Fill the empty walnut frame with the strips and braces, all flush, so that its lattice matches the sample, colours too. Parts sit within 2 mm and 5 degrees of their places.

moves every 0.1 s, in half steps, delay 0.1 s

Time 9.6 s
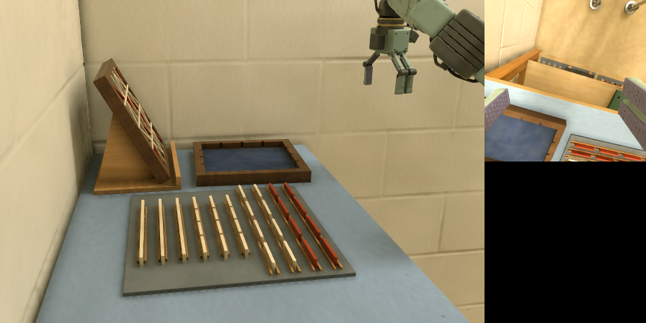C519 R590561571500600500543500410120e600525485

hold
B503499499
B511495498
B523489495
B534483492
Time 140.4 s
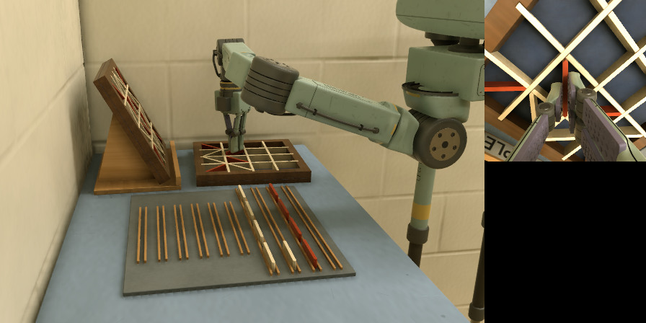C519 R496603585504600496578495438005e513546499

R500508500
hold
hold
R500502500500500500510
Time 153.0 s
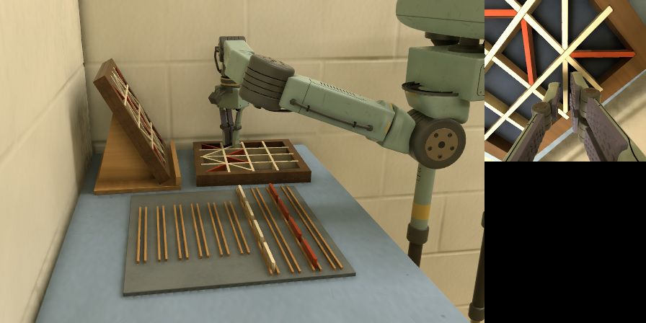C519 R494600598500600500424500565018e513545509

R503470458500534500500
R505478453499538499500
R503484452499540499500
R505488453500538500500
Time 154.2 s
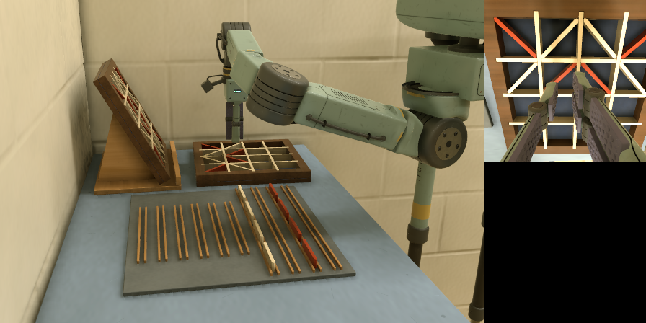C519 R496591569499600500495500600018e517548482

R505498453499538499500
R503500452500538500500e517502458
R503500452500538500500e525490456
R505500453500538500500e523494458
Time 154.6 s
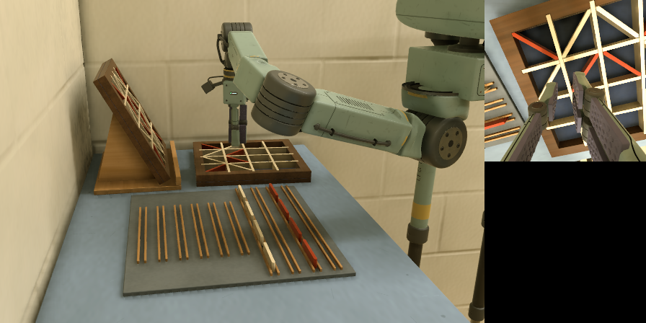C519 R497590560500600501523499597018e521549473

R505500453499538499500e519506462
R503502452499538499500e522500462
R503504452499538499500e527492459
R505502453500538500500e527496459
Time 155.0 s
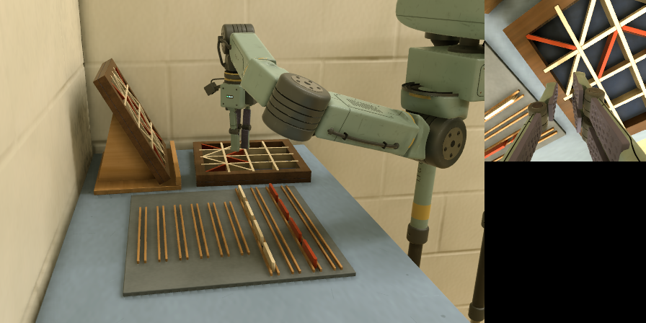C519 R498591551500600500546500589018e524549466

R505504453500538500500e524506462
R503506452500538500500e527504462
R503506452500538500500e531494464
R503506452500540500500e530502462
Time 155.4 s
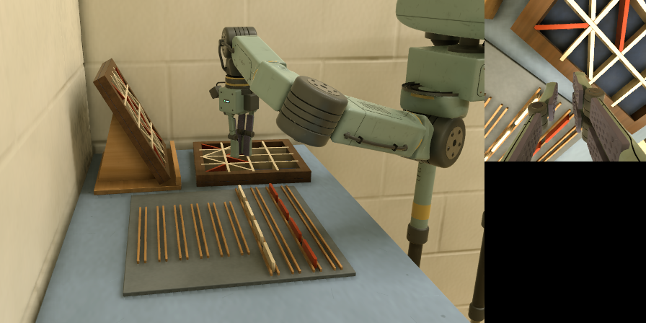C519 R499592540500600500571500571018e531549456

R503508452500540500500e526512466
R503510452499540499500e530508465
R505512453499538499500e534496466
R505514453499538501500e533502468
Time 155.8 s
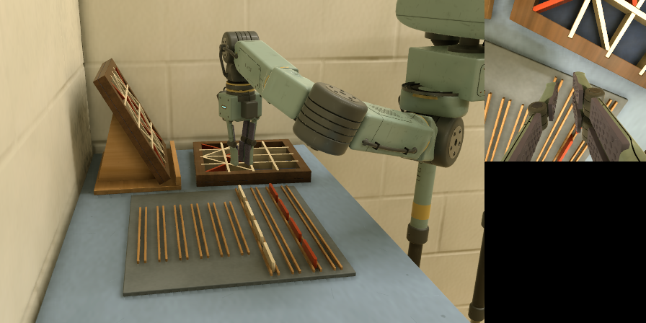C519 R500593530500600500588500548018e538550449

R505516453500538500500
R503518458500534500500
R503518466500526500500e523508480
R502520476500520500500e524490485
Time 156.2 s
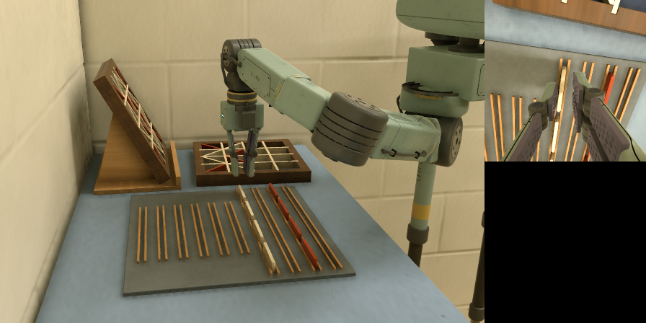C519 R501597521500600500597500524018e543553442

R502518484500514500500e518488490
R500514492
R501510496
hold
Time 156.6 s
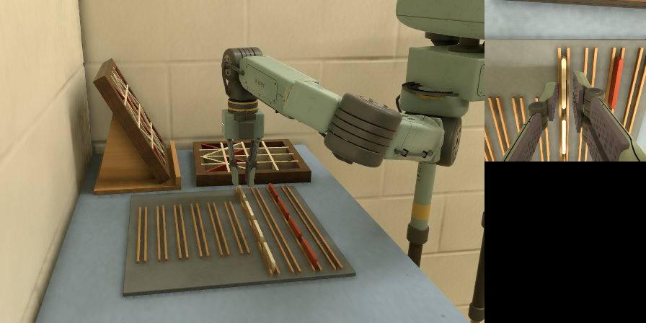C519 R501600518500600500599500516018e546552441

R500502500
hold
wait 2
R499510499
R499522499499502499500
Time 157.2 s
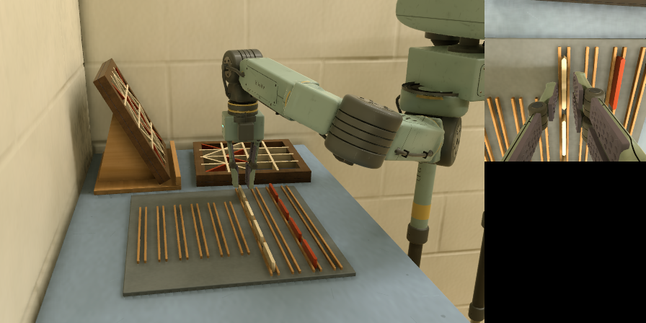C519 R501601518500600500599500516018e546553440

R499524499
R500516500500500500482
R500508500
R499504499
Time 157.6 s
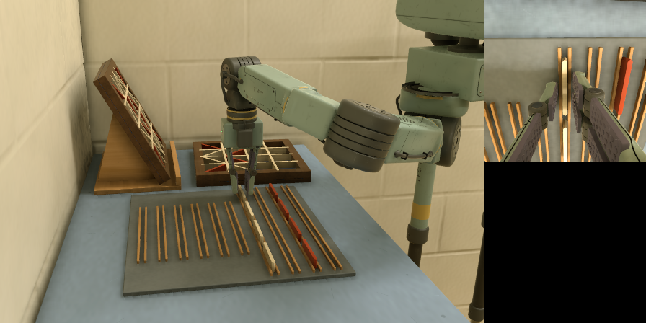C519 R501605518500600500599500516015e546554440

R499502499
R500502500
hold
hold
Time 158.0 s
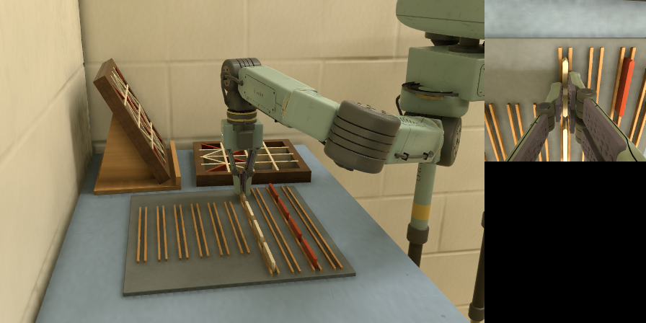C519 R500605518500600500599500516006e546554440

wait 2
R500492500
R501480501500502500500
R503462509500506500500
R505452520500512500500
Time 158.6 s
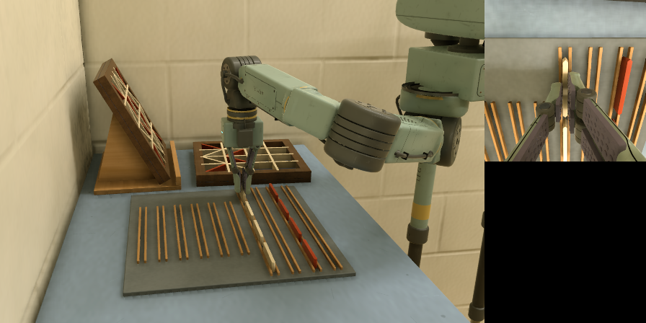C519 R501603518500600500599500515005e546554440

R512450538499522499500
R518456553499532499500
R519470560499536499500
R519480560500536500500
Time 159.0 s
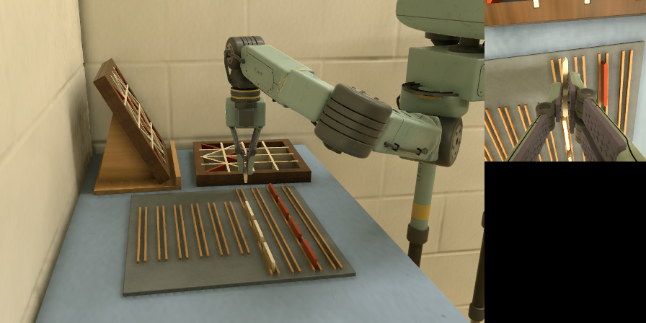C519 R503593526500600499600499497005e540548447

R519488560501536499500
R521492561500536497500
R521498561500536497500
R521504561500538500500
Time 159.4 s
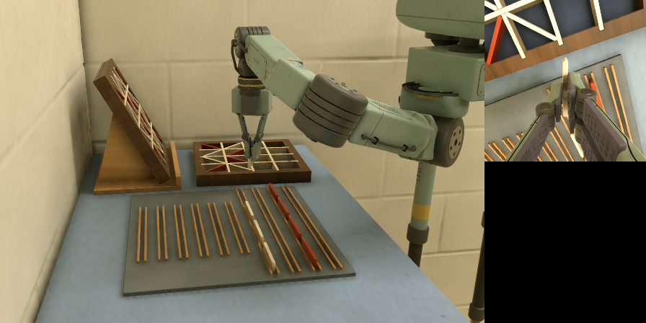C519 R507591537501600499597499475005e534547454

R521508561501538499500
R519512557501534499500
R516518551500532497500
R515522541500526500500
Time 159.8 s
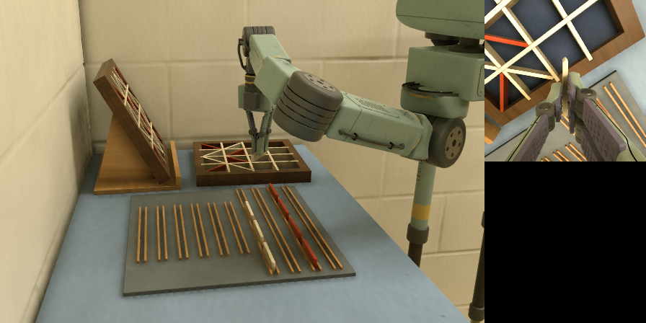C519 R512592551502600498586498448005e525548465

R510522530501518499500
R507522521501512499500
R503518511
R503512503500502500500
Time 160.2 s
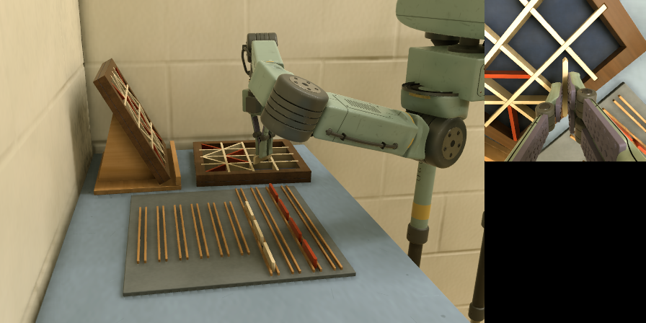C519 R514597557503600498578497438005e522551469

hold
hold
hold
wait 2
R501502501
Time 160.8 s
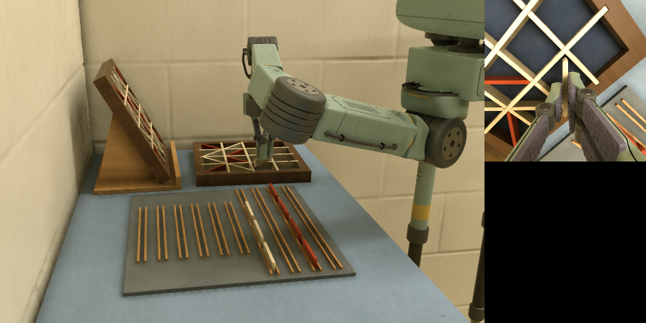C519 R514598557502600498578497438005e522551469

R503504503499500499500
R503508503
R501508501
R500510500
